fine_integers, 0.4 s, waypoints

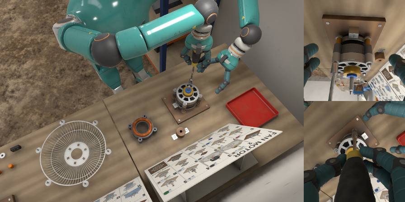R 479 52 246, 1 1 -100, 76 65 1, 15, tips 0 -17 145, 12 15 145, -12 16 146. L 533 111 126, -12 -56 -82, 97 -23 1, 105, tips 0 61 146, 12 -60 147, -12 -61 147. Base. Camera 777 -405 930, -37 29 -88, 66 75 -3
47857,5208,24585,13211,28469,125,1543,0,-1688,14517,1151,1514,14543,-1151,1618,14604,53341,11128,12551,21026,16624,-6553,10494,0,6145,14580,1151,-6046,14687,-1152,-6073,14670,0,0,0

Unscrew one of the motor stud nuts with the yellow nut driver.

48025,5273,24560,-1444,31333,62,46,0,541,13497,1152,-555,13562,-1151,-348,13723,53347,11128,12543,21025,16626,-6555,10544,0,6225,14588,1151,-6058,14670,-1152,-6092,14699,-18,-4,-2
